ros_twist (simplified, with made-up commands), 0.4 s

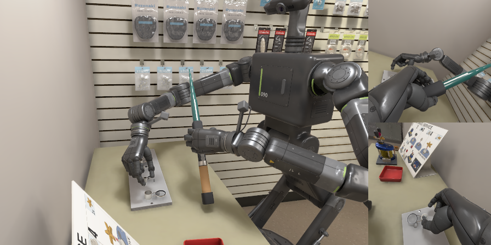R 578 11 885, -24 27 -93, 75 66 0, 22, tips 15 21 124, 15 72 125, 6 44 75, -10 40 66, -22 40 60. L 397 5 1013, -24 -94 -24, -97 25 0, 28, tips 16 -23 124, 21 -65 126, 4 -65 126, -13 -65 121, -28 -61 110. Base. Camera 750 646 1285, -40 -86 -31, -91 42 2

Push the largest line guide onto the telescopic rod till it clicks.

right_twist: {linear: {x: 0.002, y: 0.005, z: -0.053}, angular: {x: 0.00, y: 0.00, z: 0.00}}
right_gripper: {position: 0.021}
right_thumb: {thumb_x: 0.000, thumb_y: 0.000, thumb_z: 0.000}
right_index: {index_x: 0.000, index_y: 0.000, index_z: 0.000}
right_middle: {middle_x: 0.000, middle_y: 0.000, middle_z: 0.000}
right_ring: {ring_x: 0.000, ring_y: 0.000, ring_z: 0.000}
right_little: {little_x: 0.000, little_y: 0.000, little_z: 0.000}
left_twist: {linear: {x: 0.079, y: 0.053, z: 0.115}, angular: {x: -0.67, y: 0.14, z: 0.22}}
left_gripper: {position: 0.013}
left_thumb: {thumb_x: -0.006, thumb_y: -0.001, thumb_z: 0.000}
left_index: {index_x: 0.000, index_y: 0.000, index_z: 0.000}
left_middle: {middle_x: 0.000, middle_y: 0.000, middle_z: 0.000}
left_ring: {ring_x: 0.000, ring_y: 0.000, ring_z: 0.000}
left_little: {little_x: 0.002, little_y: 0.004, little_z: -0.002}
cmd_vel: {linear: {x: 0.000, y: 0.000}, angular: {z: 0.000}}
